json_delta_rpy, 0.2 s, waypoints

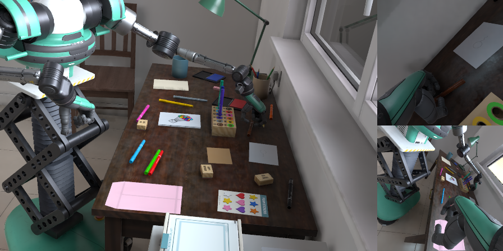R 349 -259 199, 0 -1 -100, -17 99 -1, 14, tips 18 26 107, 17 67 108, 7 43 74, -10 40 66, -22 39 59. L 602 473 17, -15 -3 -99, -94 -29 15, 10, tips 17 -29 106, 18 -65 108, 6 -44 74, -10 -40 66, -22 -39 59. Base. Camera 1144 -1043 780, -43 79 -44, 86 51 8

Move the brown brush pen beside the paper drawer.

{"right": {"position": {"x": -0.1, "y": -0.3, "z": 0.0}, "thumb": {"thumb_x": 0.0, "thumb_y": 0.1, "thumb_z": 0.0}, "index": {"index_x": -0.1, "index_y": -0.5, "index_z": 0.0}, "middle": {"middle_x": 0.0, "middle_y": 0.1, "middle_z": -0.6}, "ring": {"ring_x": -0.1, "ring_y": 0.1, "ring_z": -0.4}, "little": {"little_x": 0.5, "little_y": 0.2, "little_z": -0.3}}, "left": {"position": {"x": 1.1, "y": 1.2, "z": -11.0}, "rotation": {"roll": 0.1, "pitch": -0.1, "yaw": 0.0}, "grip": 0.12, "thumb": {"thumb_x": 0.3, "thumb_y": 1.3, "thumb_z": 0.8}, "index": {"index_x": -0.1, "index_y": -0.1, "index_z": 0.0}, "middle": {"middle_x": 0.0, "middle_y": -0.3, "middle_z": 0.4}, "ring": {"ring_x": 0.3, "ring_y": -0.2, "ring_z": -0.2}, "little": {"little_x": 0.2, "little_y": 0.2, "little_z": 0.0}}, "base": {"forward": -0.1, "left": -0.1, "turn_left": 0.0}}
